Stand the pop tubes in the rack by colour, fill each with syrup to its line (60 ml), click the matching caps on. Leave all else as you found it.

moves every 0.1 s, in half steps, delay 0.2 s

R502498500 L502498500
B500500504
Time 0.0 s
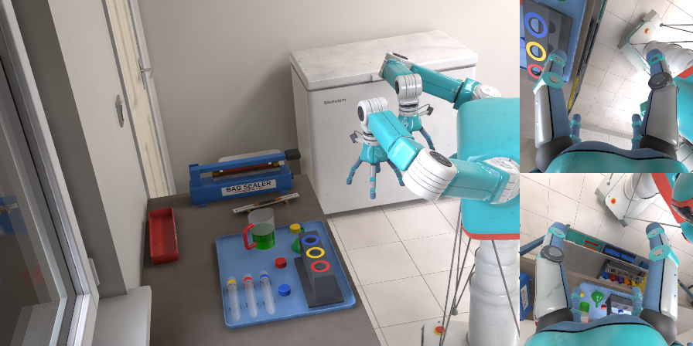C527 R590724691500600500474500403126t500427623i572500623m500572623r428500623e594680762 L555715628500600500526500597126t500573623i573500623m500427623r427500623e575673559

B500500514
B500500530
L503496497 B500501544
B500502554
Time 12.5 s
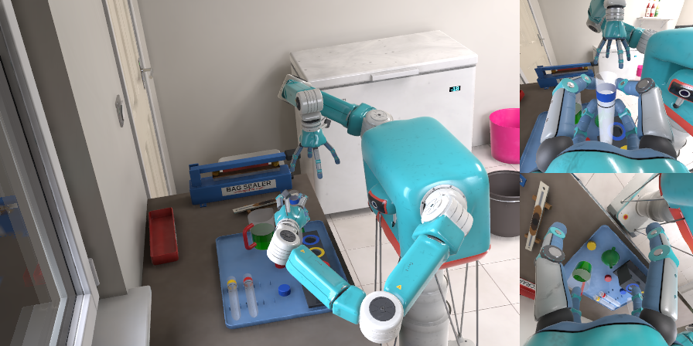C527 R515723680500600500513500401126t500427623i572500623m500572623r428500623e506686749 L497717617518500598569429488034t500523623i524500622m500476622r476500622e539738517

L535504532
L527504524
L518502514t500487494m501518492
L510508508m501518492
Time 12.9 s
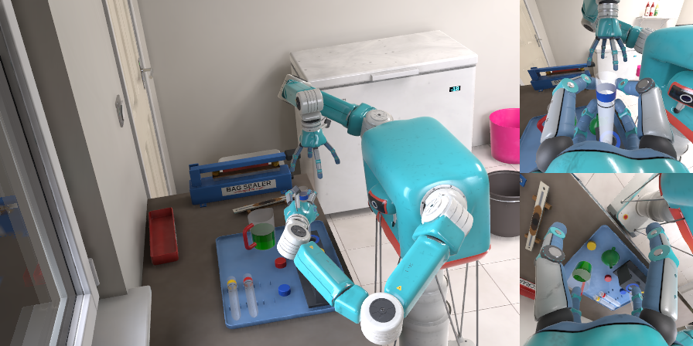C527 R515723680500600500513500401126t500427623i572500623m500572623r428500623e506686749 L504718623517500598570429487034t500523623i524500622m500476622r476500622e540740518

L503518503m501518492
L500530500m501518492
L502542500m501518492e513520501
L502556500m502518492e515526502
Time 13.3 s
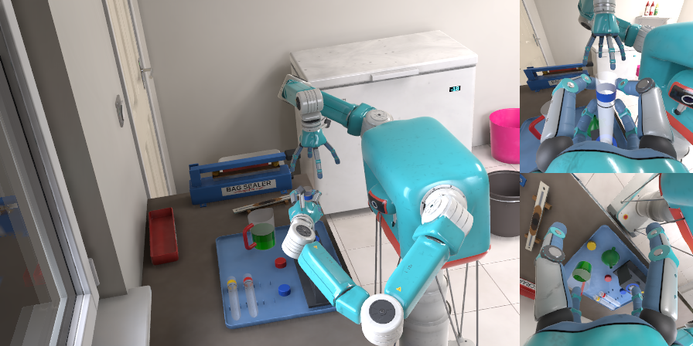C527 R515723680500600500513500401126t500427623i572500623m500572623r428500623e506686749 L507722626517500598570429487033t500523622i524500622m500476622r476500622e541743518

L502564500m502518492
L502564500m502518492
L502556500m502518492
L502538501m502518492
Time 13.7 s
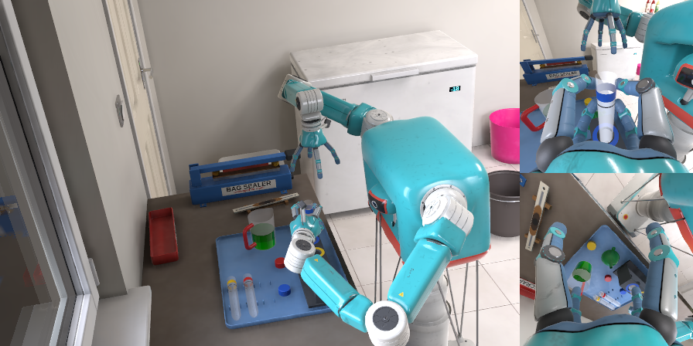C527 R515723680501600500513500401126t500427623i572500623m500572623r428500623e506686749 L507733625517500598570429487033t500523622i524500622m500476622r476500622e544748519

L502522501t500490496i486500495m501513495r513500495
L500510500t500497499i495500499m500505499r504500499
L502502500t500501500i501500500m500499500r499500500
Lt500502500i502500500m500498500r498500500
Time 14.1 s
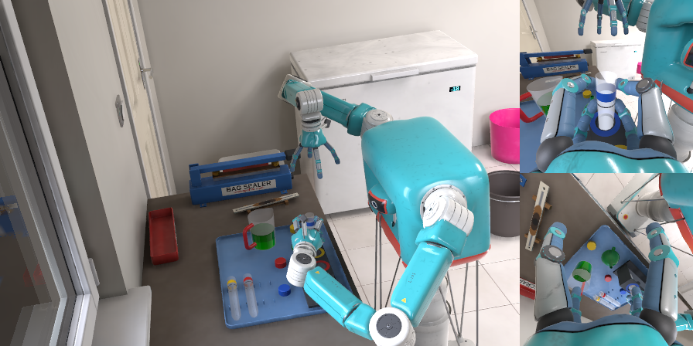C527 R515723680500600500513500401126t500427623i572500623m500572623r428500623e506686749 L507743625517500598570430487034t500523623i524500623m500476622r477500622e546753520

Lt500503500i502500500m500497500r497500500
Lt500503500i503500500m500496500r496500500
Lt500506500i505500500m500493500r493500500
hold
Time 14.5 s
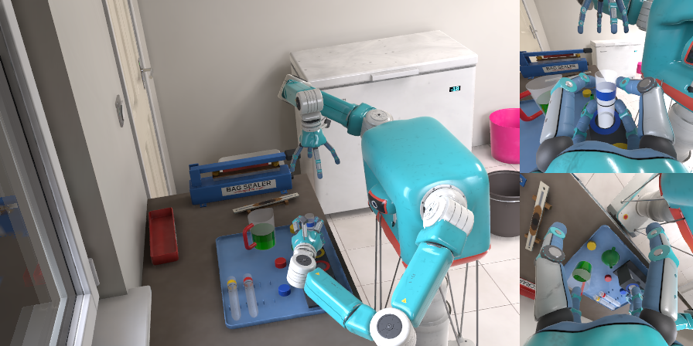C527 R515723680500600500513500401126t500427623i572500623m500572623r428500623e506686749 L507743625517500598570429487040t500527623i527500623m500473623r474500622e546753520

Lm500497501r496500501
L500496498i502500500
L499494490t500501500
L498490482
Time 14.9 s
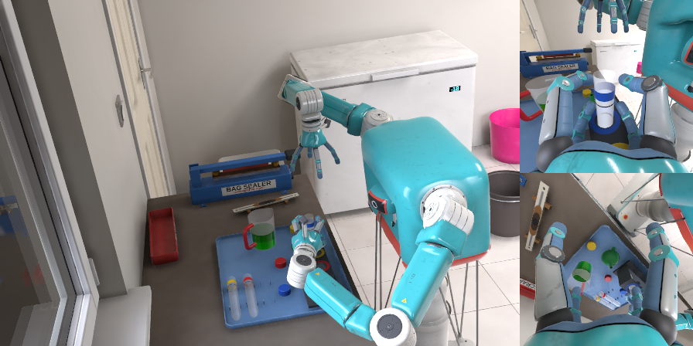C527 R515723680500600500513500401126t500427623i572500623m500572623r428500623e506686749 L507743625517500598570429488051t500532623i531500623m500467623r468500623e546753520

L492486469498500499500
L486482460494500500500
L475482465486498501500
L465484476478496501500
